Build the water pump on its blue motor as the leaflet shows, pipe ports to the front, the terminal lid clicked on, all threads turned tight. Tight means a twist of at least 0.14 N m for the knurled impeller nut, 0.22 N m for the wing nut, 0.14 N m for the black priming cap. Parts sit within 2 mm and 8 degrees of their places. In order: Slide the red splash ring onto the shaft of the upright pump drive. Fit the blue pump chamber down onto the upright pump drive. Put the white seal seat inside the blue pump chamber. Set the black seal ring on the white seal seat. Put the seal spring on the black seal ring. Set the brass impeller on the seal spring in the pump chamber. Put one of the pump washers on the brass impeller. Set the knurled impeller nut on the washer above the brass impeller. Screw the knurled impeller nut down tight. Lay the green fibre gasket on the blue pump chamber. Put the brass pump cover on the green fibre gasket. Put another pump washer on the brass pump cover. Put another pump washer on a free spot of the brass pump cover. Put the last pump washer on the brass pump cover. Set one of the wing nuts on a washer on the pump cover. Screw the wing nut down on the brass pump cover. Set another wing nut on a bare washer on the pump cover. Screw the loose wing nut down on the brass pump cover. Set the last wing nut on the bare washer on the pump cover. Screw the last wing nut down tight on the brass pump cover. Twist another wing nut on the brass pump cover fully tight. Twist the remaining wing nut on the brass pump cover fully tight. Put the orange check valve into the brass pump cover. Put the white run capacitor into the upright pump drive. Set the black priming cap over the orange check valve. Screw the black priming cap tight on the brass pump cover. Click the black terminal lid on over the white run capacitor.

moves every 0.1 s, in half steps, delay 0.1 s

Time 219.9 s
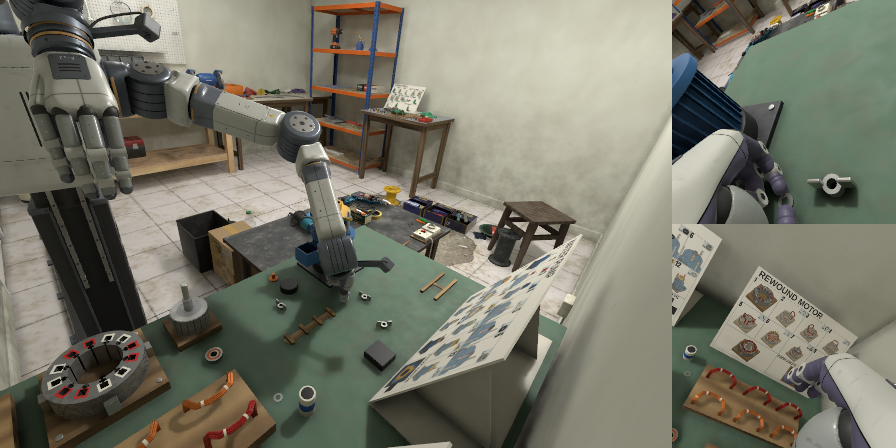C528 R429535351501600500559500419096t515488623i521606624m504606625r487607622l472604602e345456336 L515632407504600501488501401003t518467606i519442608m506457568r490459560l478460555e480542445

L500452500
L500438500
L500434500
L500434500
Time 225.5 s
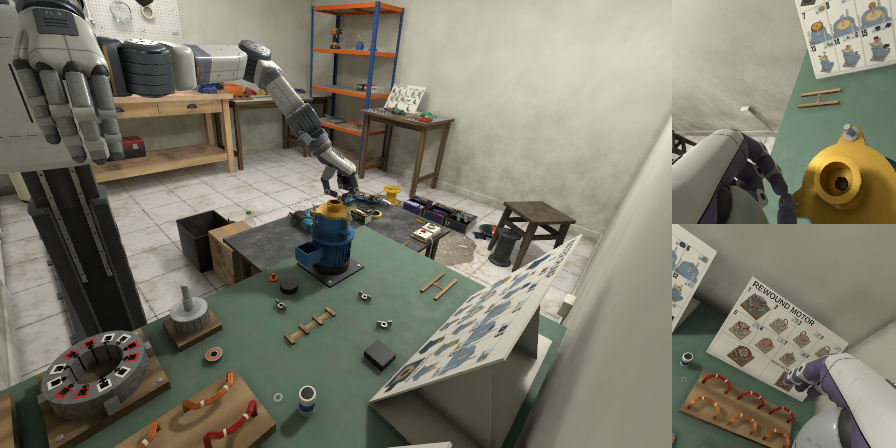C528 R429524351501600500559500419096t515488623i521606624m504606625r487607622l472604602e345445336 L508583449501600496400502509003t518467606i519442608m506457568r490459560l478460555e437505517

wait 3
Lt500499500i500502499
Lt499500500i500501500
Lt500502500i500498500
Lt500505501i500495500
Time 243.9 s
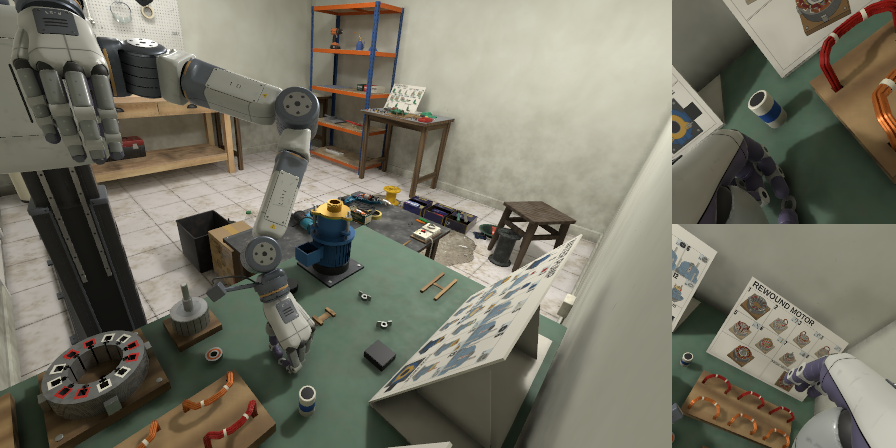C528 R429524351501600500559500419096t515488623i521606624m504606625r487607622l472604602e345445336 L483632355498600497431501572004t518470607i519445608m506456571r490460564l479461557e480528434

Lm500500497l500500498
L500502500
L500498500r500499498l500499498
L500482500
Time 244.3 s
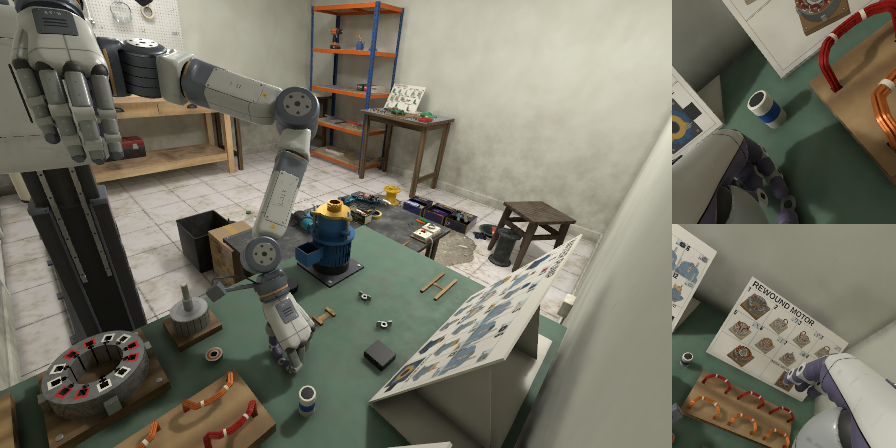C528 R429524351501600500559500419096t515488623i521606624m504606625r487607622l472604602e345445336 L483632355498600497431501572004t518470607i519445608m506456568r490460561l479461555e480528434

L502460502
L502432508500502500500
L501414518500504500500l500500501
L505404534500506500500r500500501
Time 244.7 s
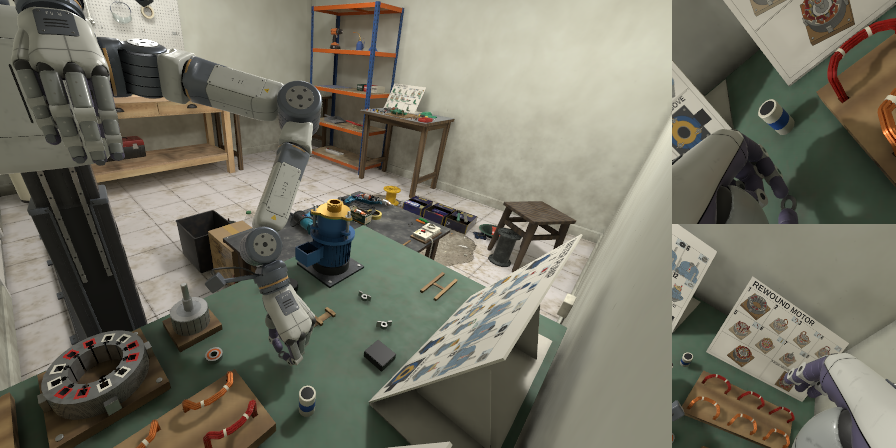C528 R429524351501600500559500419096t515488623i521606624m504606625r487607622l472604602e345445336 L483623356498600497431501573004t518470607i519445608m506456568r490459560l479460554e482522440

L508400550500506500500t499499499
L511404567500506500500
L511412577500506500500
L512422587e469482629
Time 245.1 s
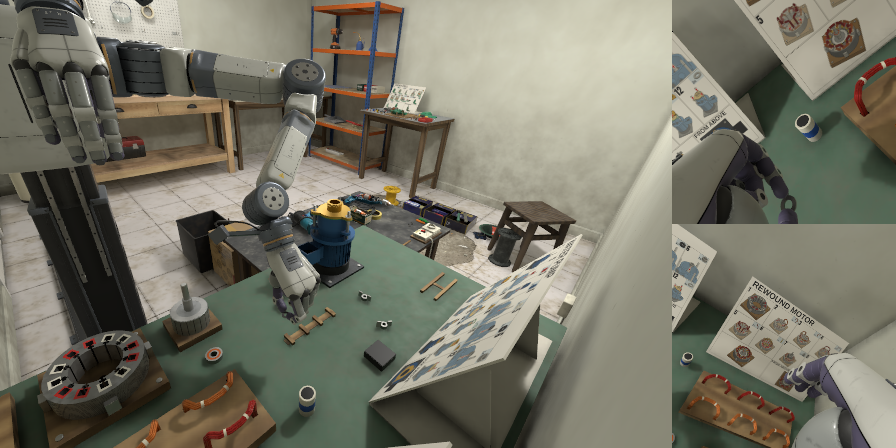C528 R429524351501600500559500419096t515488623i521606624m504606625r487607622l472604602e345445336 L485604366498600497434501575004t517470607i519445608m506456568r490459561l478460555e480512460

L512428593500506502500e456496634
L514436599
L516438603500506500500r500499499l501500499
L516446605500506500500
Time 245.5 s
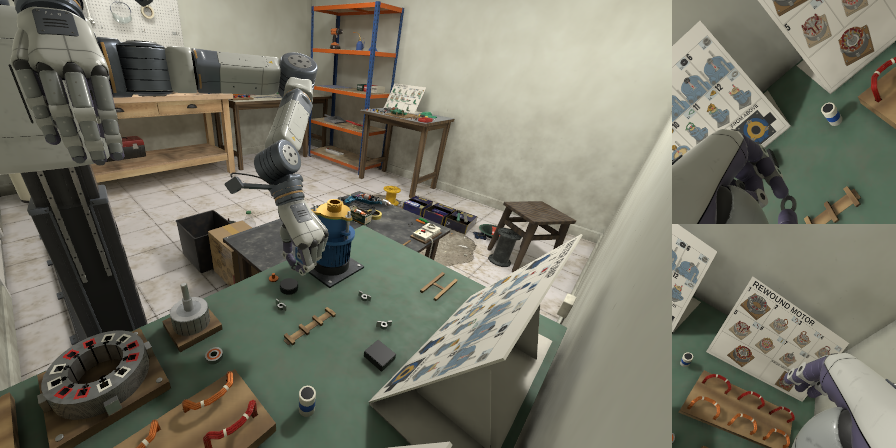C528 R429524351501600500559500419096t515488623i521606624m504606625r487607622l472604602e344445336 L487590384498600496437501577004t517470607i519445608m506456568r490459561l478460555e470512486

L516452607500506500500
L515456611500506500500
L515460613502506500500
L515468611502506502500
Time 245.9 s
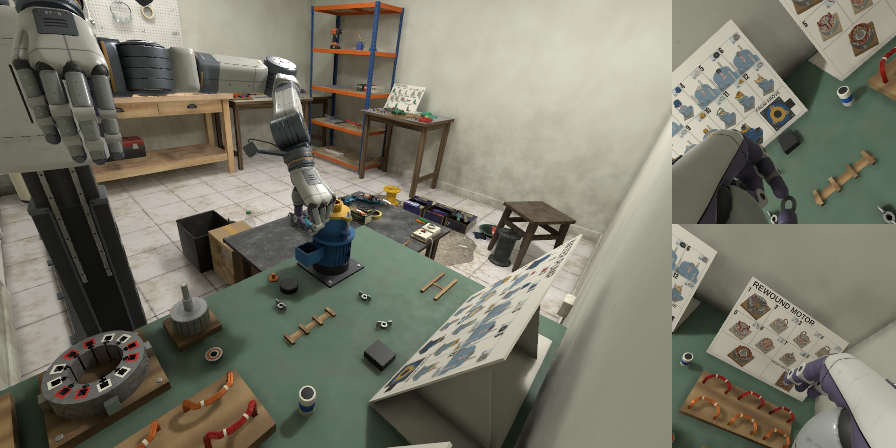C528 R429524351501600500559500419096t515488623i521606624m504606625r487607622l472604602e344445336 L490581406498600496440502580004t517470607i519445608m506456568r491458560l479460554e452514507

L516474607502506502500e411504564
L514484599500504500500e420508549
L511494581500504500500
L508510556500504500500
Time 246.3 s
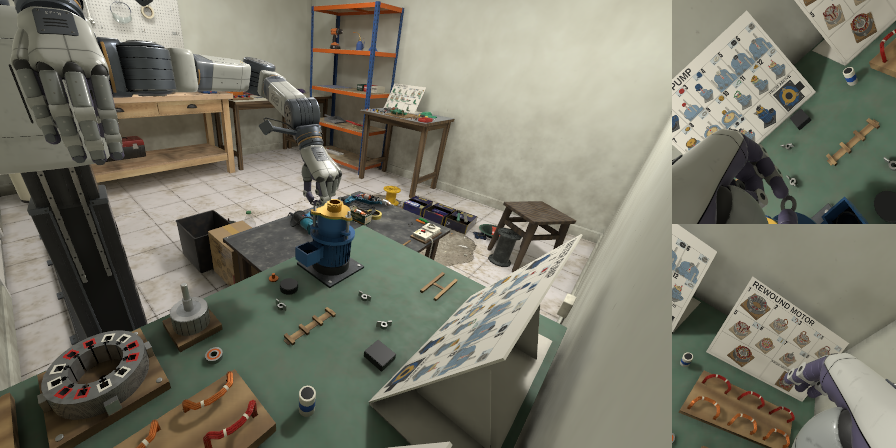C528 R429524351501600500559500419096t515488623i521606624m504606625r487607622l472604602e344445336 L493576426498600496442502581004t517470607i519445608m506456568r491458560l479460554e436515517

L507520534
L503518514
L502508504502500500500
hold
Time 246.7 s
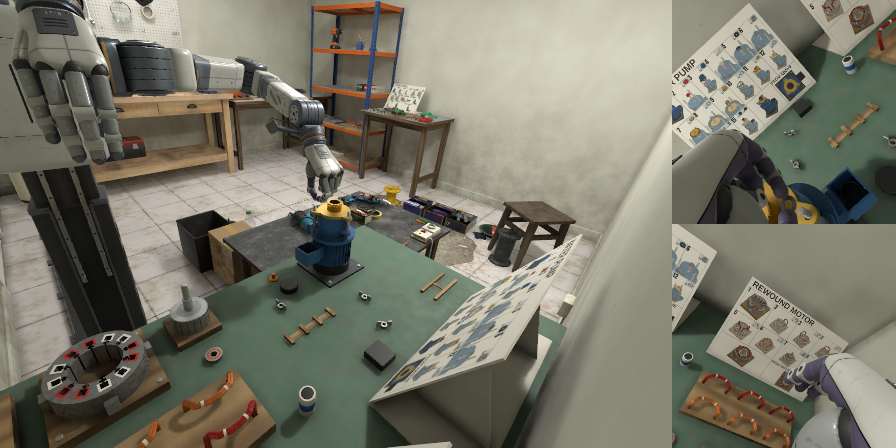C528 R429524351501600500559500419096t515488623i521606624m504606625r487607622l472604602e345445336 L494579432497600496443502582004t517470607i519445608m506456568r491458560l479460554e434515519

hold
L500500500
L498506500
L496516500
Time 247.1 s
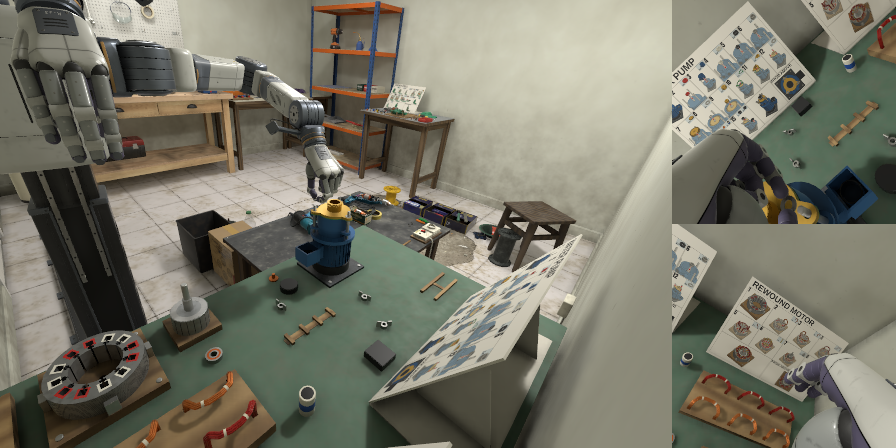C528 R429524351501600500559500419096t515488623i521606624m504606625r487607622l472604602e345445336 L494579432498600497443501582004t517470607i519445608m506456568r491458560l479460554e434515518

L494518500
L496514500
L498508500
L500506500
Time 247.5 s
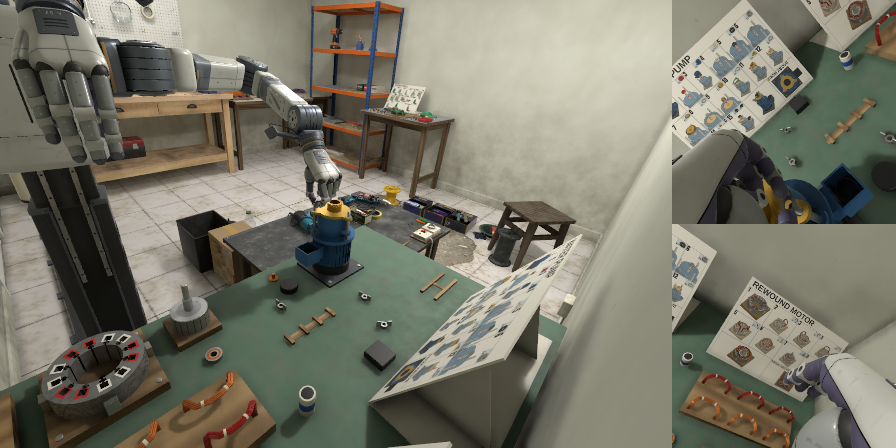C528 R429524351501600500559500419096t515488623i521606624m504606625r487607622l472604602e345445336 L493582432498600497443501582004t517470607i519445608m506456568r491458560l479460554e434515518

L500506500
L500506500
L500506500
L500506500
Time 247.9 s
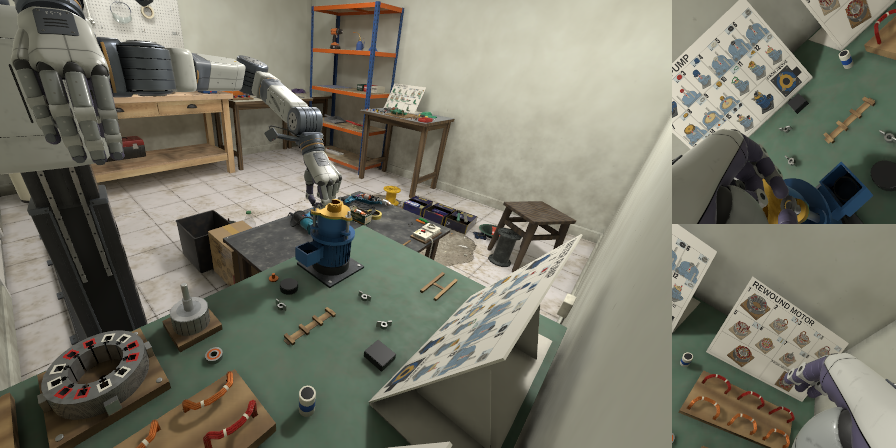C528 R429524351501600500559500419096t515488623i521606624m504606625r487607622l472604602e345445336 L493583432498600497443501582004t517470607i519445608m506456568r491458560l479460554e434515518

hold
hold
hold
Li501502499r500500501l500500501
Lt500500499i500501500r500500501l500500501
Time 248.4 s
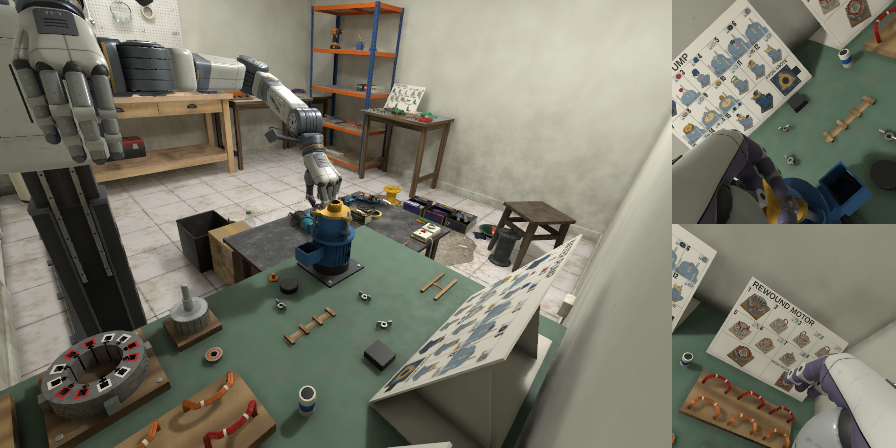C528 R429524351501600500559500419096t515488623i521606624m504606625r487607622l472604602e345445336 L493584432498600497443501582004t517470607i519445608m506456568r491458560l479460554e435515518

Lt500501500i500499500r500500499l500500499
Lt500504500i499497500r500500499l500500499
Lt499506501i499494500
Lt500503500i499490500m500500502r500500502l500501502
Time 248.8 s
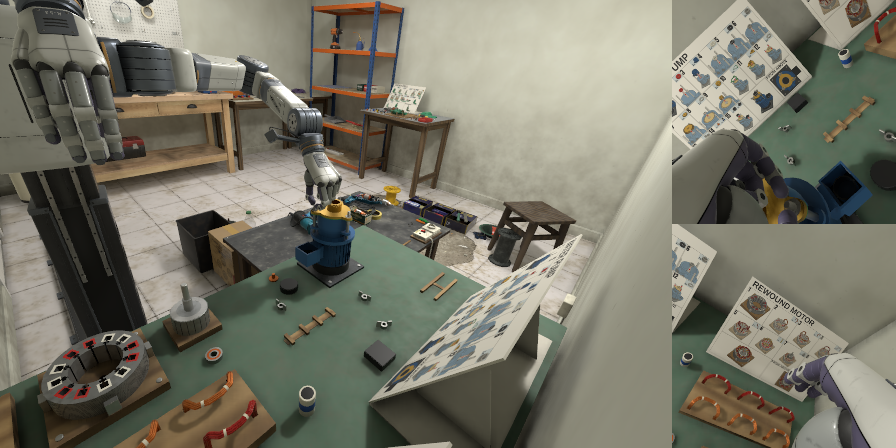C528 R429524351501600500559500419096t515488623i521606624m504606625r487607622l472604602e345445336 L493583432498600497443501582008t517472607i518443608m506456568r491458559l479460554e435515518

Lt500499500m500500505r500502503l501502503
Lm500500505r500502504
Lm500500504l500501502
Lr499500502l500500502
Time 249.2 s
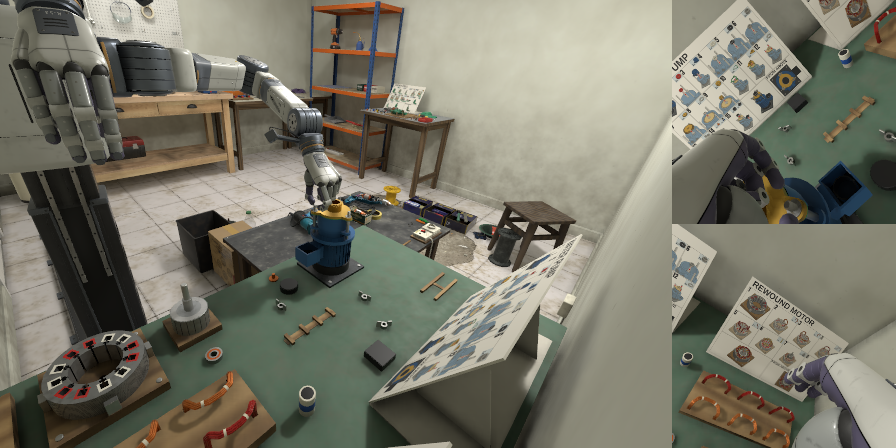C528 R429524351501600500559500419096t515488623i521606624m504606625r487607622l472604602e345445336 L493583432498600497443501582013t517473607i518434608m506457572r491460563l479462557e435515518

Lr499500502
Lm500500501
Lr500500502l500499501
hold
L502490500t500501500i499499500
L504472496
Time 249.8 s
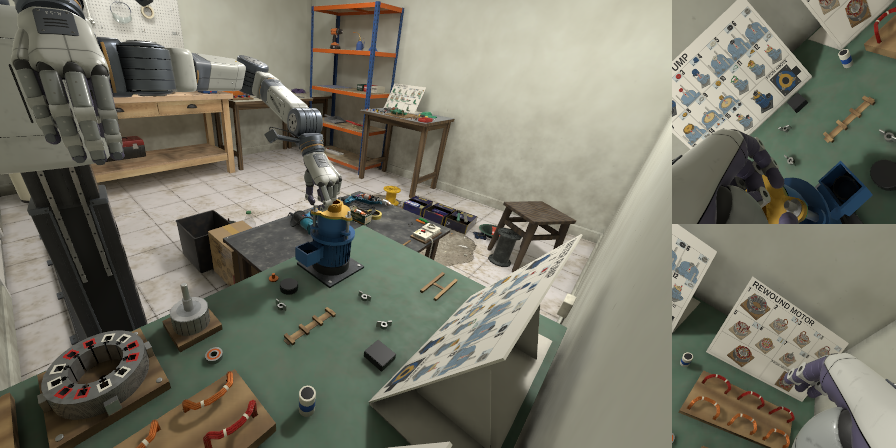C528 R429524351501600500559500419096t515488623i521606624m504606625r487607622l472604602e345445336 L493583432498600497443501582013t517473607i517434608m506457574r490460566l479461559e435515518

L517466481500504500500e516502493
L536476457500506500500e549508472
L559498434500510500500
L573516419502510498500
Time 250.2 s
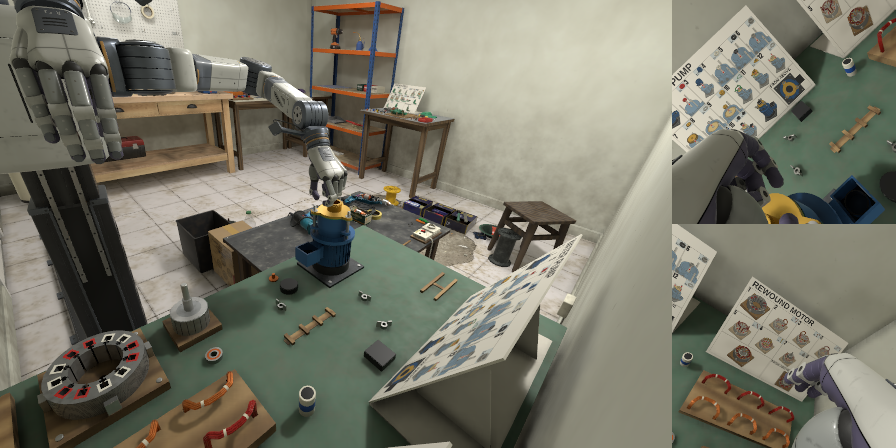C528 R429524351501600500559499419096t515488623i521606624m504606625r487607622l472604602e345444336 L499578425497600497446501584014t517474607i517433608m506457574r490460566l479461559e443515513

L576530415502512498500
L574536413502512498500
L571542419500510498500
L569546421500510498500
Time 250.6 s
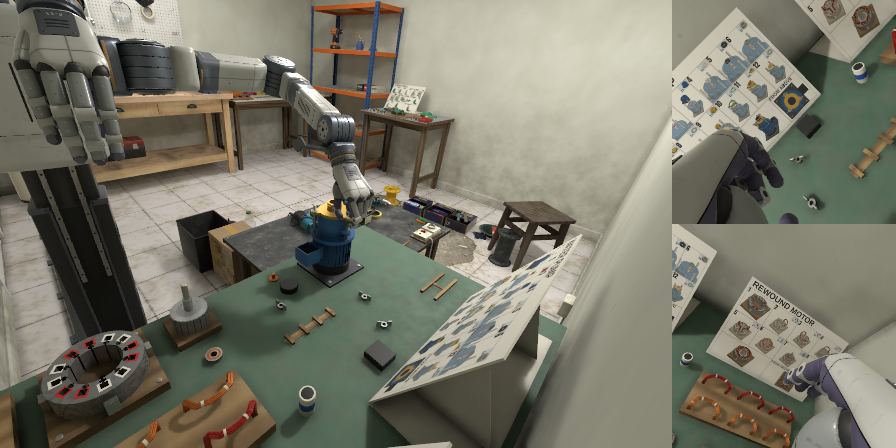C528 R429524351501600500559500419096t515488623i521606624m504606625r487607622l472604602e345444336 L514585408498600499453500588014t517474607i517433608m506457574r490460566l479461559e462512497

L569554423500510498500
L567562425500512498500
L565572429500512498500
L561576434500512496500
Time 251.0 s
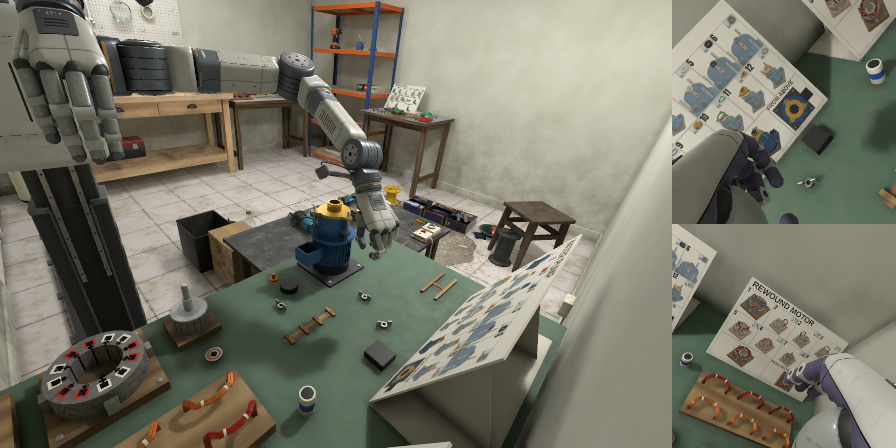C528 R429524351501600500559499419096t515488623i521606624m504606625r487607622l472604602e345444336 L527597394498600499460500592014t517474607i517433608m506457574r490460566l479461559e476512475

L555582440502510496500
L546590448502510496500
L536592461500510498500
L525586475500508498500
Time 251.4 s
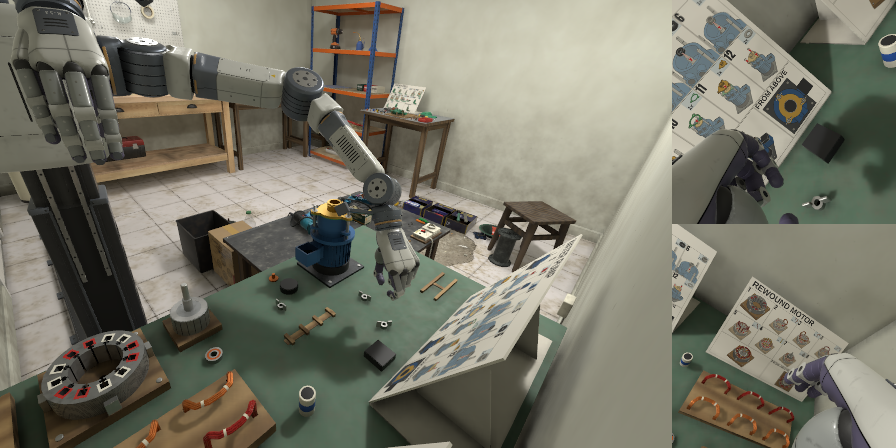C528 R429524351501600500559500419096t515488623i521606624m504606625r487607622l472604602e345444336 L536613383499600500467500595014t517474607i517433608m506457574r490460566l479461559e480523455

L514574489500506498500
L504558494500504498500
L500538500
hold
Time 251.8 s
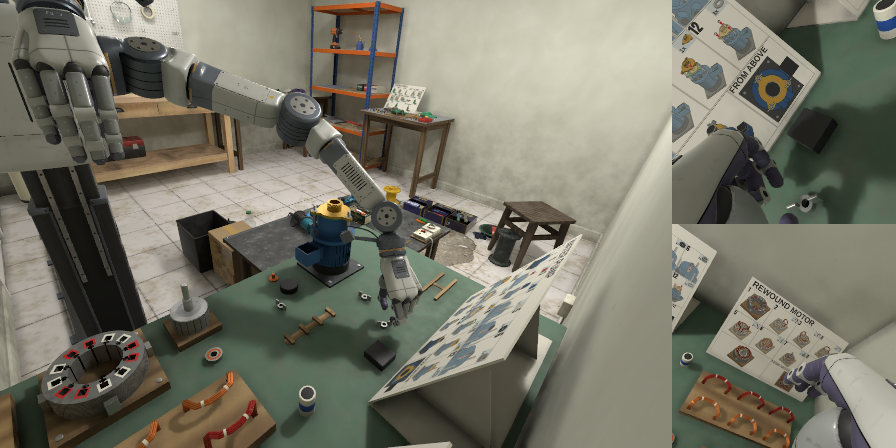C528 R429524351501600500559500419096t515488623i521606624m504606625r487607622l472604602e345444336 L537625381499600500470500596014t517474607i517433608m506457574r490460566l479461559e479534447

hold
hold
L494512498500502500500
L488526496500504500500e494524498
L488532496
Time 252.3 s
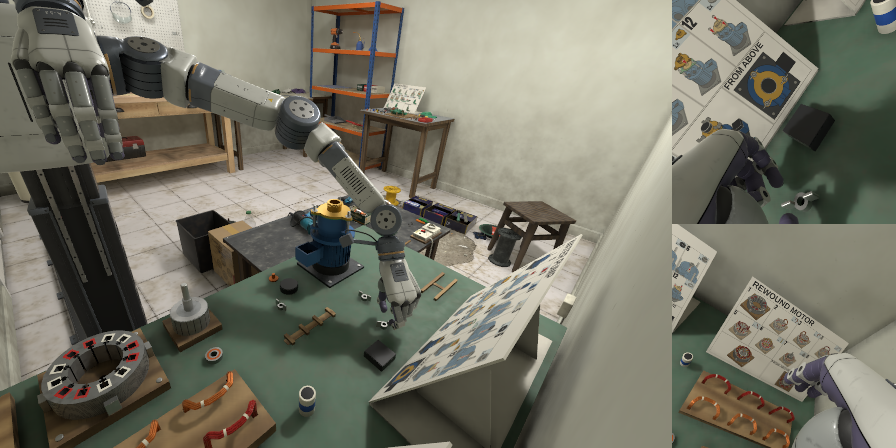C528 R429524351501600500559500419096t515488623i521606624m504606625r487607622l472604602e345445336 L537627381500600500471500596014t517474607i517433608m506457574r490460566l479461559e478536446

L496526500
L500518500
L498516500
L500510500
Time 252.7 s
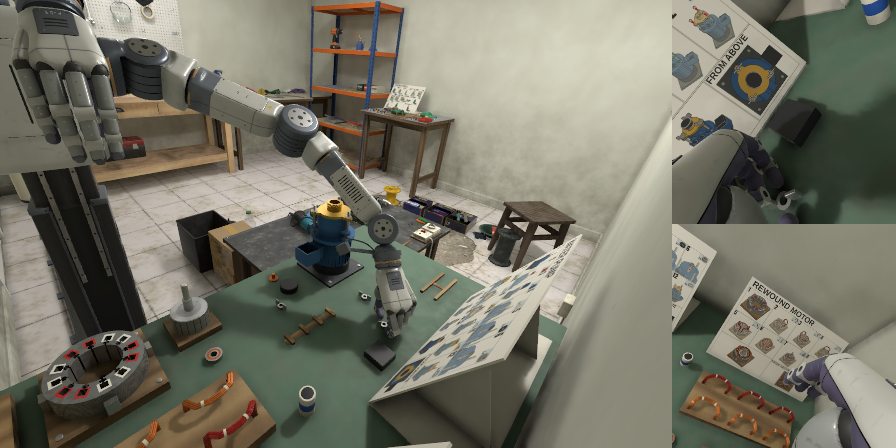C528 R429524351501600500559500419096t515488623i521606624m504606625r487607622l472604602e344445336 L536632380500600500472500596014t517474607i517433608m506457574r490460566l479461559e477540445

hold
hold
hold
Lt501495500i501505500
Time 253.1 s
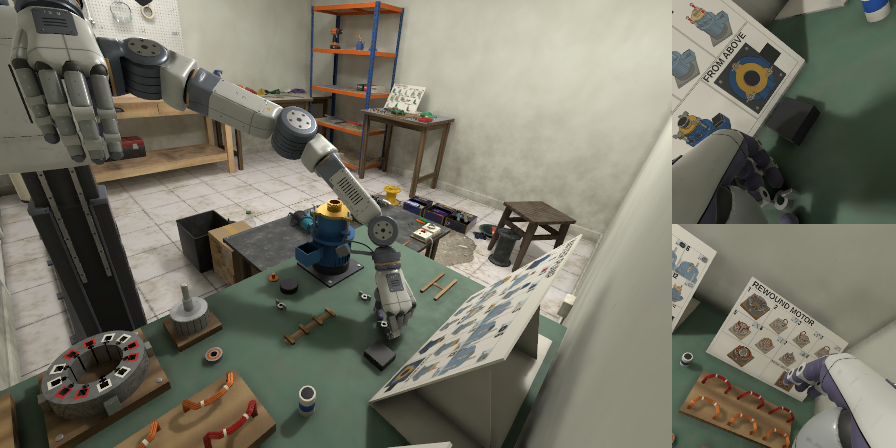C528 R429524351501600500559500419096t515488623i521606624m504606625r487607622l472604602e344445336 L536632380500600500472500596014t517474607i517433608m506457574r490460566l479461559e477540445

hold
L498504502t500495500i500505500
L498502502i501505500
Li501505500
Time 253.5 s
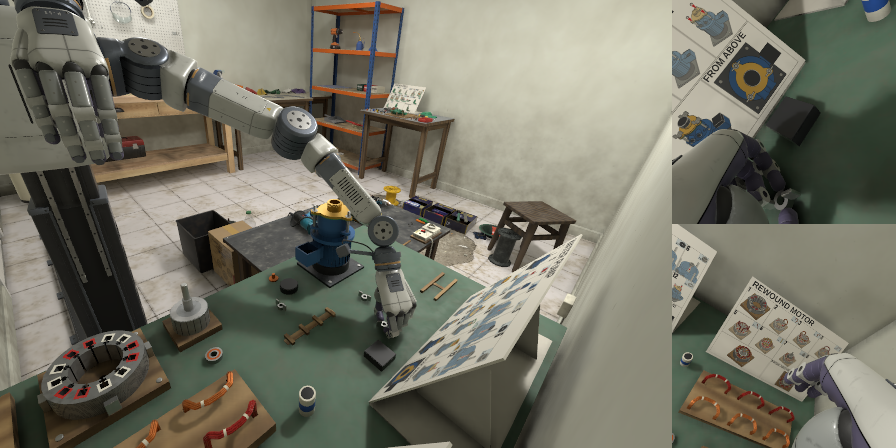C528 R429524351501600500559500419096t515488623i521606624m504606625r487607622l472604602e344445336 L536632380500600500472500596006t518469607i518438608m506457573r490460566l479461559e477540445

Lt500503500i501505500
Lt500501499i500502499r500499499
Lt501497498i500503498m500500497r500500497l500500498
Li500503497l501500497
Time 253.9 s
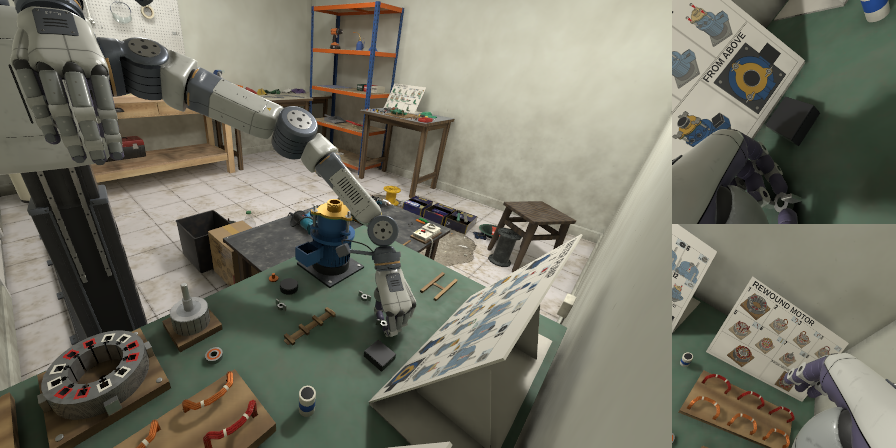C528 R429524351501600500559500419096t515488623i521606624m504606625r487607622l472604602e344445336 L536632380500600500472500596006t517470607i519442608m506457574r490460566l479461559e477540445

L500502500t501495498i501505498m500500497r500500497
Lm500500497r500500497l501499498
Lm500500497r500500497l501500498
Lt499497498m500500497r500500497l500500498
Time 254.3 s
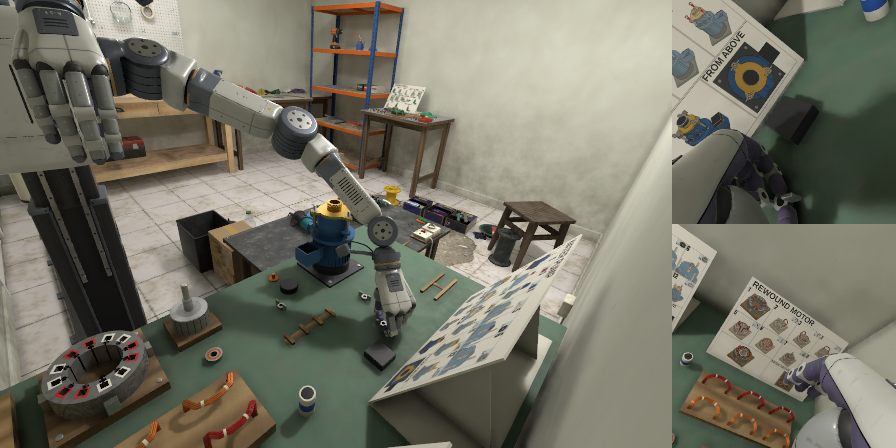C528 R429524351501600500559500419096t515488623i521606624m504606625r487607622l472604602e344445336 L536632381500600500472500596003t518467606i519442608m507456569r490460562l479460556e477540445

L500498500m500500497r500500497l500500498
L500480500
L500458500500502500500m500500497r500499497l500499498
L496430506500504500500
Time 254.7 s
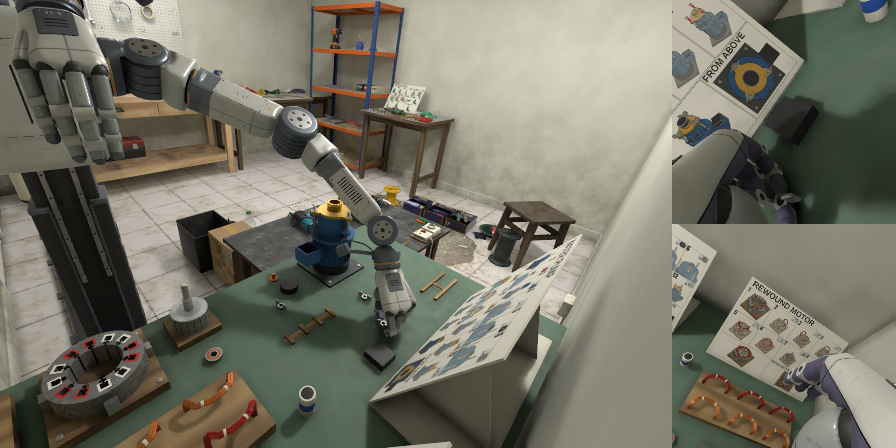C528 R429524351501600500559500419096t515488623i521606624m504606625r487607622l472604602e344445336 L536630380500600500472500596003t517467606i519441608m507456566r490460559l479460553e478537447

L489412514500506500500
L479400525500506500500m500499498r500499499l500499499
L468394537500506500500
L458400550500508502500e486428595
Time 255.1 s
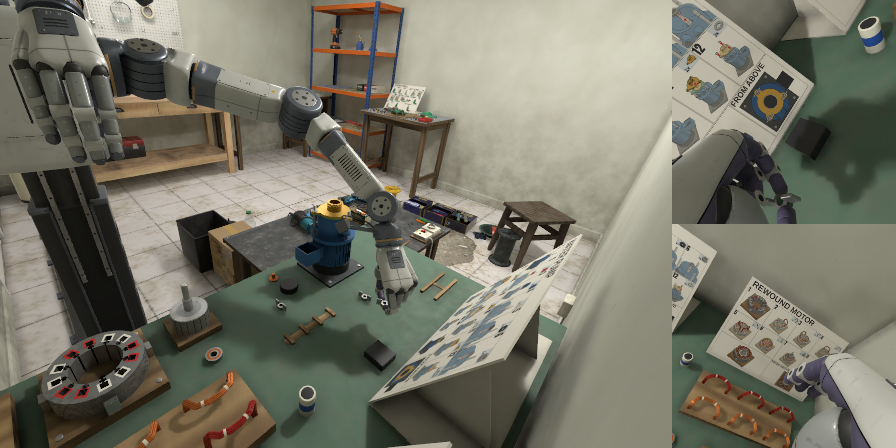C528 R429524351501600500559500419096t515488623i521606624m504606625r487607622l472604602e344445336 L533613384500600500476500597003t517467606i519441608m507456563r490459557l478459552e479524461

L452404558500508502500r499499499e476438599
L445414566500508502500e466450601
L441422570500508502500
L439430576500508502500
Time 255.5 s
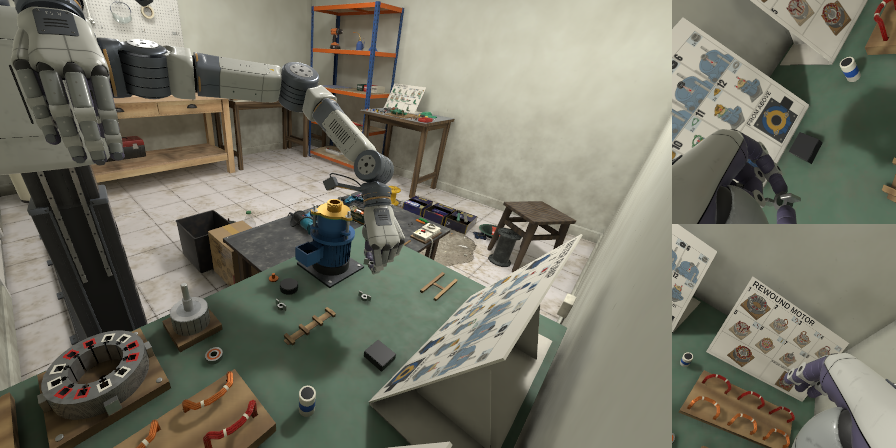C528 R429524351501600500559500419096t515488623i521606624m504606625r487607622l472604602e344445336 L523595395500600500480500598004t517467606i519441608m507455563r490458556l478458551e473514480

L435434579500508502500
L430442583500508502500
L430448585500508502500e428484591
L428456585500508502500
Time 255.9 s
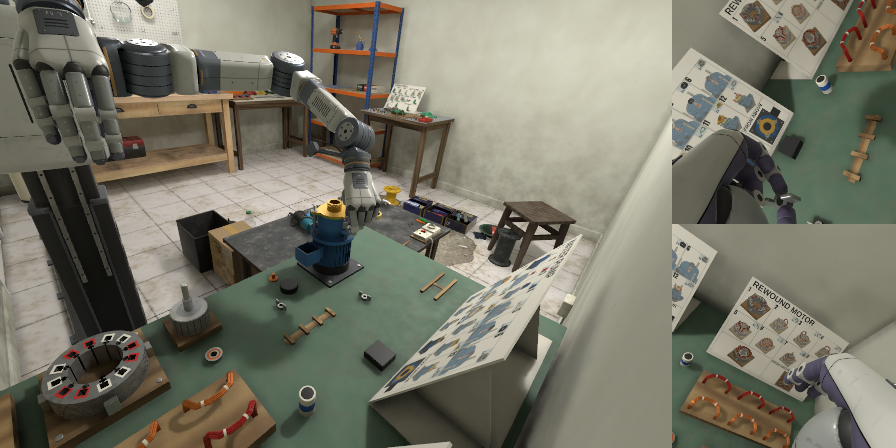C528 R429524351501600500559500419096t515488623i521606624m504606625r487607622l472604602e345445336 L510583411500600500485500599004t517467606i519441608m507455563r490458556l478458551e460509499

L430462585500508502500
L437476577500508502500
L445488566500506502500
L462508544
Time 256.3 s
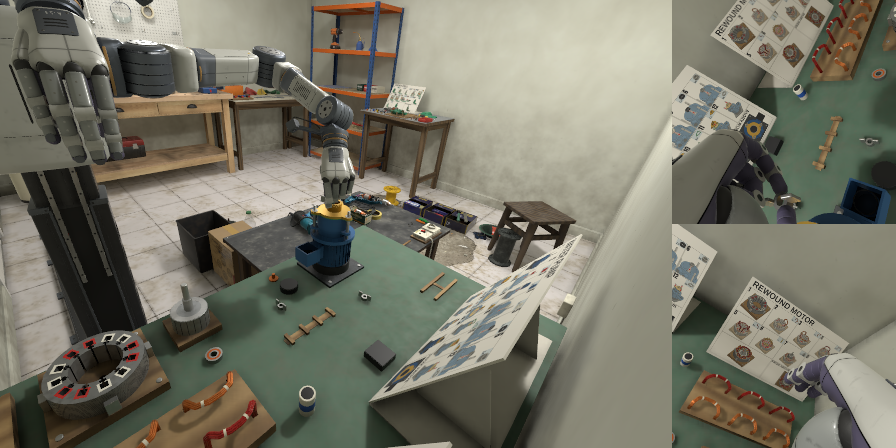C528 R429524351501600500559500419096t515488623i521606624m504606625r487607622l472604602e344445336 L497576427500600499490501600004t517467606i519441608m507455563r490458556l478458551e445507512

L479520527502504502500
L492518512
L500508504
hold
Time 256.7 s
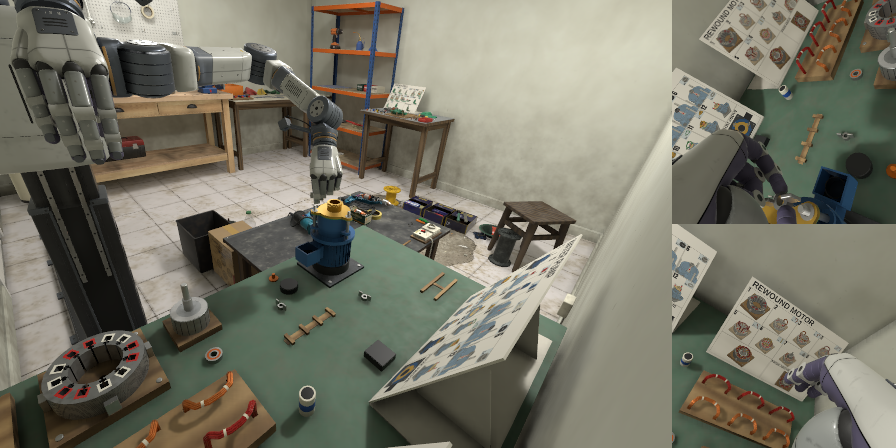C528 R429524351501600500559500419096t515488623i521606624m504606625r487607622l472604602e344445336 L493579432500600500493500600004t517467606i519441608m507455563r490458556l478458551e443506514

L500500500
hold
hold
L496510502
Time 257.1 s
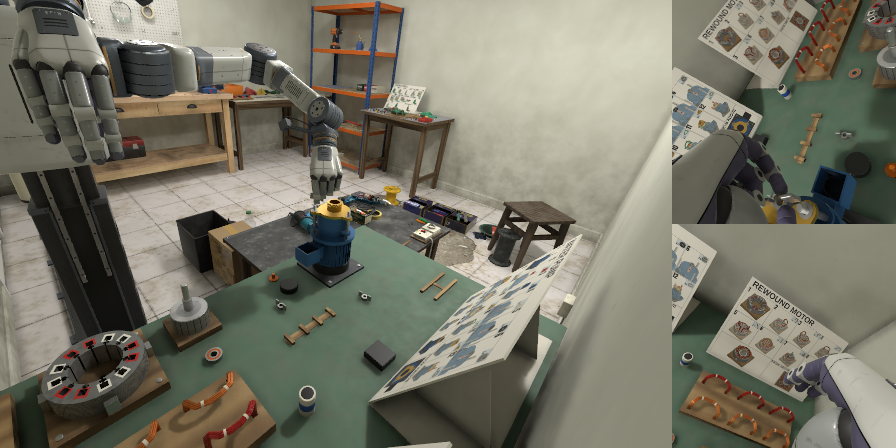C528 R429524351501600500559500419096t515488623i521606624m504606625r487607622l472604602e344445336 L493579432499600500493500600004t517467606i519441608m507455563r490458556l478458551e443506514

L492518504
L494520504
L498512502
L500508500
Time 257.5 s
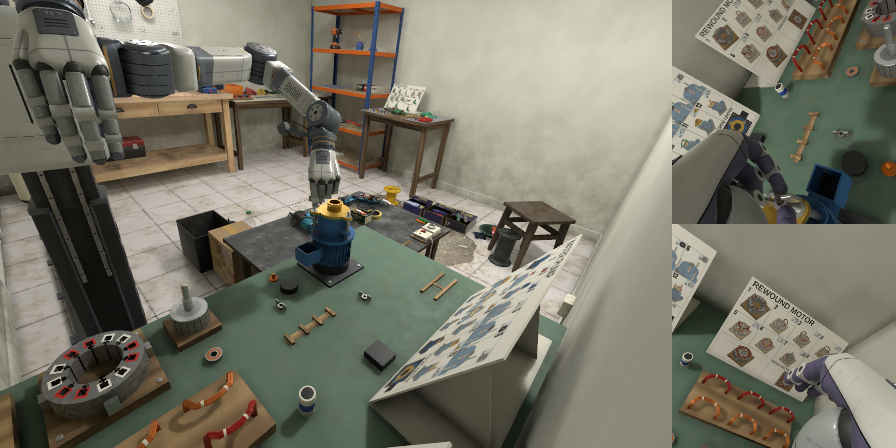C528 R429524351501600500559500419096t515488623i521606624m504606625r487607622l472604602e344445336 L492582432499600500493500600004t517467606i519441608m507455563r490458556l478458551e443506514

L500506500
L500506500
L500506500
hold
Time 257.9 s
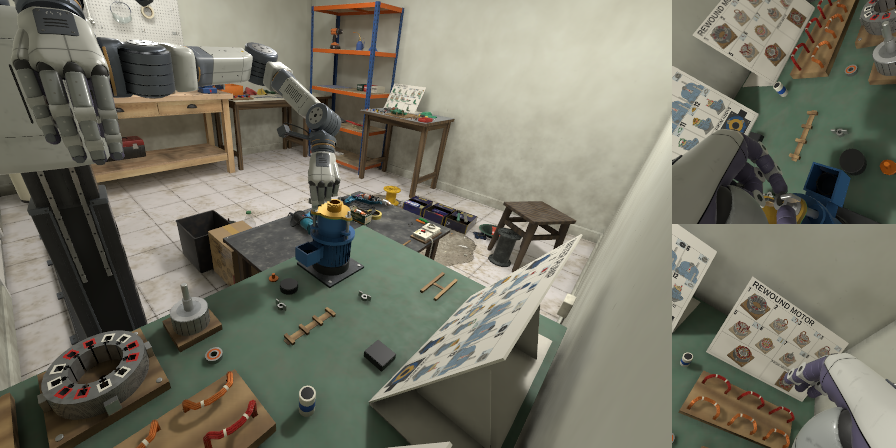C528 R429524351501600500559500419096t515488623i521606624m504606625r487607622l472604602e344445336 L492583432499600500493500600004t517467606i519441608m507455563r490458556l478458551e443506513

hold
hold
L500502500
L500506500
L500508500
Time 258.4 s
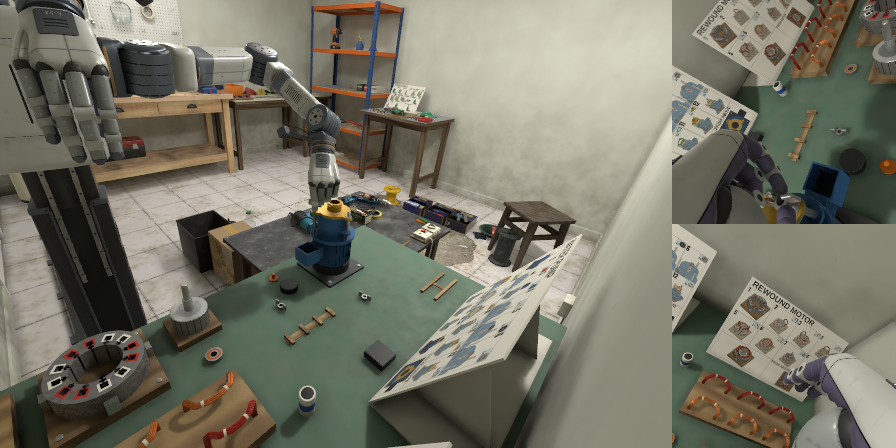C528 R429524351501600500559500419096t515488623i521606624m504606625r487607622l472604602e344445336 L492584432499600500493500600004t517467606i519441608m507455563r490458556l478458551e443506513

L500508500
L500506500
hold
hold
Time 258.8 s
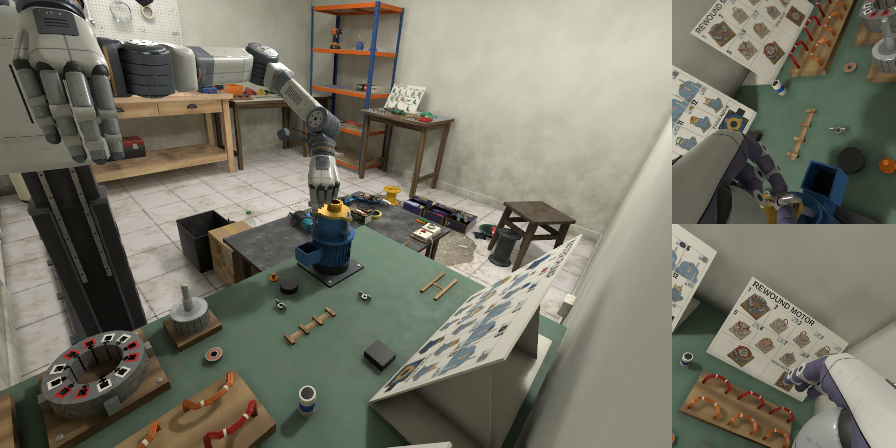C528 R429524351501600500559500419096t515488623i521606624m504606625r487607622l472604602e344445336 L492585432499600500492500600004t517467606i519441608m507455563r490458556l478458551e444506513

Lt500499499i500503498
Lt501500500i500501500
Lt500502500i500498500
Lt500504500i500496500
Lt499510500i499488500m500501503r500501502l500501501
Lt496520504i497477504m500501506r501503503l500502504
Lt498519512i497474516m500500507r500501506l500501503
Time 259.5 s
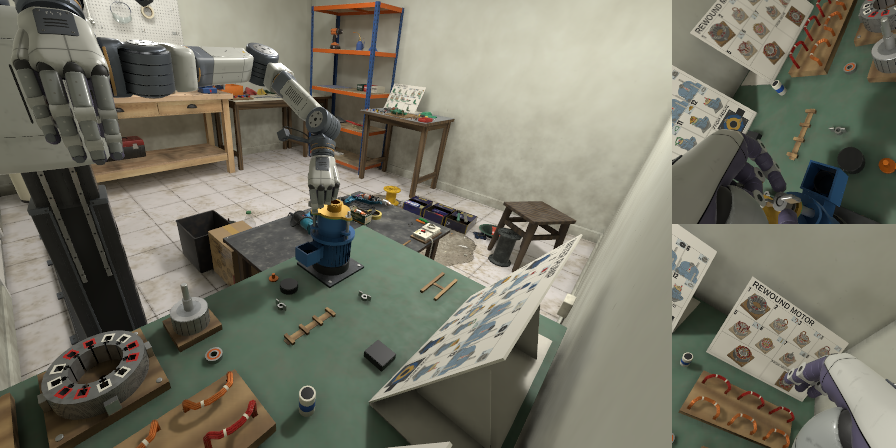C528 R429524351501600500559500419096t515488623i521606624m504606625r487607622l472604602e344445336 L492585432499600500493500600020t516478608i517429609m507456566r490460558l478459553e444506513

Lt499519516i498480516m500500506r500500504l501501505
Lt502510512m500500505r500501503l501501504
Lt501506506m500500504r500500502l501501504
Lr500500502l500500502
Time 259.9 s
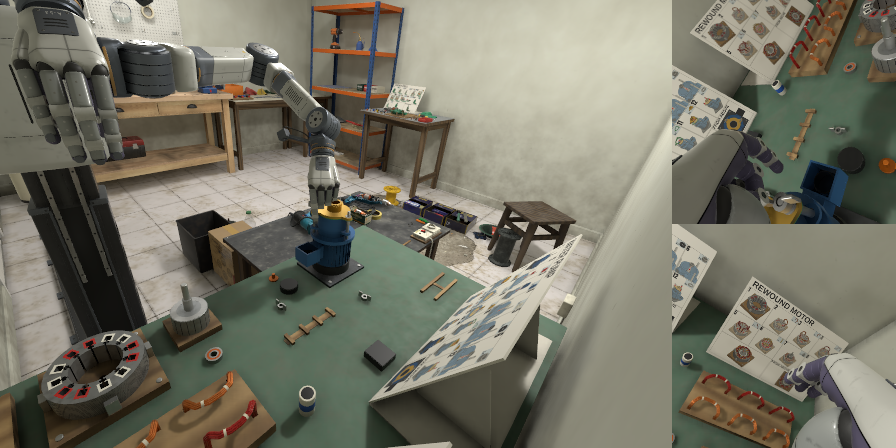C528 R429524351501600500559500419096t515488623i521606624m504606625r487607622l472604602e344445336 L492585432499600500493500600048t516496623i515408625m507457571r490461562l479461558e444506513

Lt499501501m499500503r500500502
Lm499500503r500500502l500500501
Lm499499504
Lr500499501
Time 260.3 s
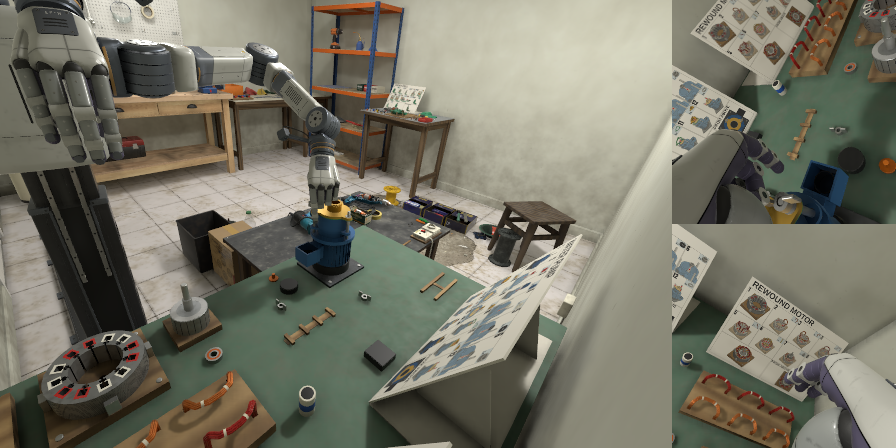C528 R429524351501600500559500419096t515488623i521606624m504606625r487607622l472604602e344445336 L492585432500600500492500600049t515497625i515409625m506457573r490460565l478461560e443506513

L500500500500500500500
L500498498
L500494498m501499503r500500501
L500490500
L500484504m501500500
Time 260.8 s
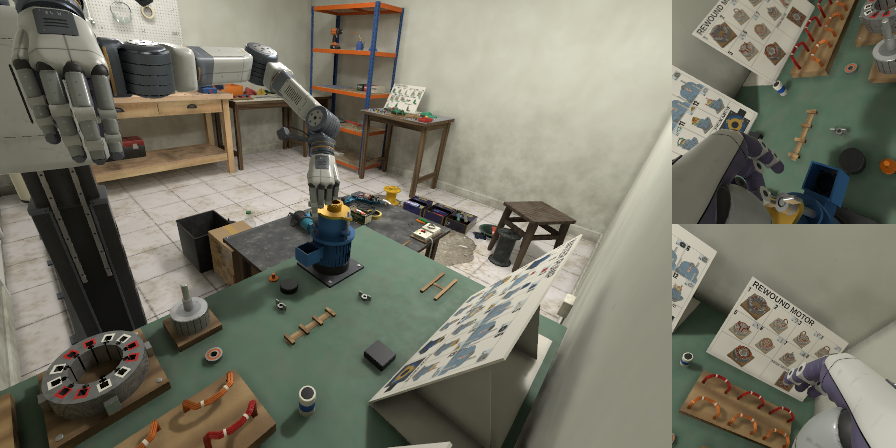C528 R429524351501600500559500419096t515488623i521606624m504606625r487607622l472604602e344445336 L492584432500600500493500600050t515497625i515409625m506456576r490460566l478461560e443506513

L498484508m500500498
L496486510
L494490512
L493494514m500501499
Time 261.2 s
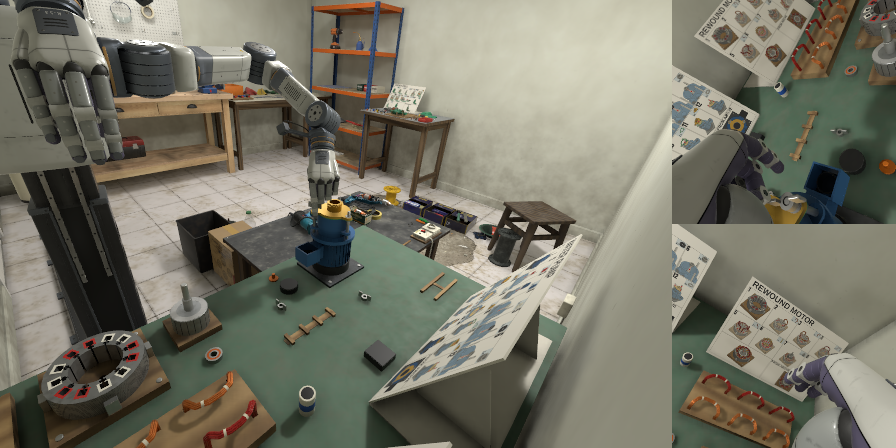C528 R429524351501600500559500419096t515488623i521606624m504606625r487607622l472604602e344445336 L491581434500600500492500600050t515497625i515409625m506456575r490460566l478461560e441506515

L493498516e484504509
L493500518e484506509
L493502518
L495502516
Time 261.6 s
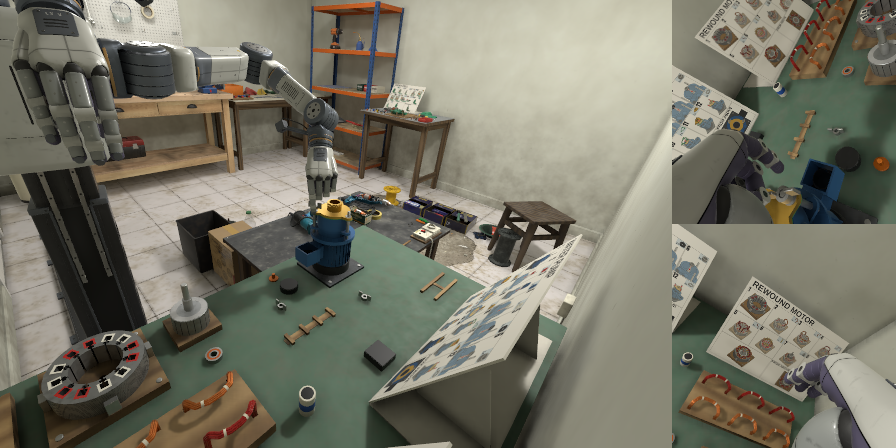C528 R429524351501600500559500419096t515488623i521606624m504606625r487607622l472604602e344445336 L490580437500600500492500600049t515497625i515409625m506457574r490460566l478461560e438506517

L495504514
L498502512
L489502516
L475500523
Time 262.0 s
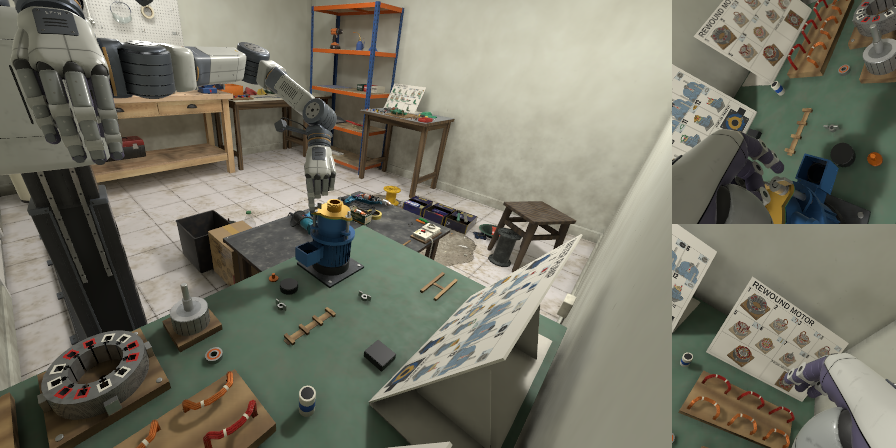C528 R429524351501600500559500419096t515488623i521606624m504606625r487607622l472604602e344445336 L489581439500600500492500600049t515497625i515409625m506457574r490460566l478461560e435506518

L477500535
L492500546
L518500541
L541502526i500504501
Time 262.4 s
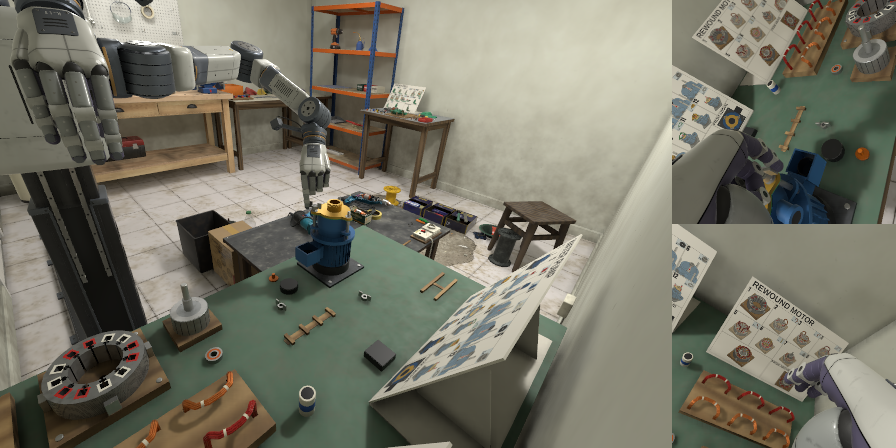C528 R429524351501600500559500419096t515488623i521606624m504606625r487607622l472604602e344445336 L486581446500600500493500600051t515497625i516406625m506457574r490460566l478461560e430506520

L552502500
L547502476i499505500
L530500459500498498500i497503500
L504500450i497500499
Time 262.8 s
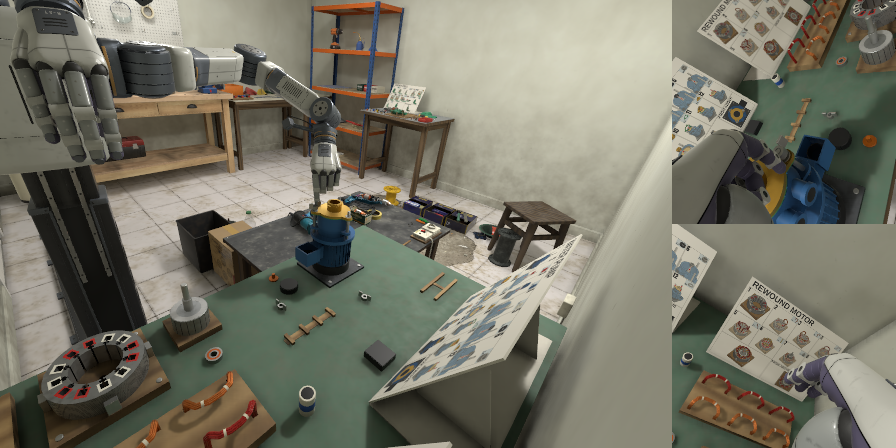C528 R429524351501600500559499419096t515488623i521606624m504606625r487607622l472604602e344445336 L494581446499600500493500600047t515497625i517413626m506457574r490460566l478461560e436507517

L478500455i498496499
L455500472i499494499
L450500500i500494500
L453500526i501495500
